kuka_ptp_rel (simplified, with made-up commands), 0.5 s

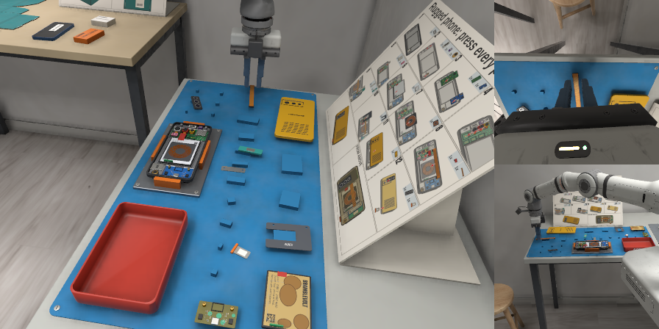R joints -36 79 32 0 69 -42, 672 446 31, 0 -1 -100, 98 -21 0, 18. Torso joints 545. Camera 502 -311 407, 17 75 -64, 98 -18 5

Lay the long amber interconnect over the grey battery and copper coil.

PTP_REL {A1 0.64, A2 -2.78, A3 6.77, A4 -0.02, A5 -3.99, A6 -0.61}
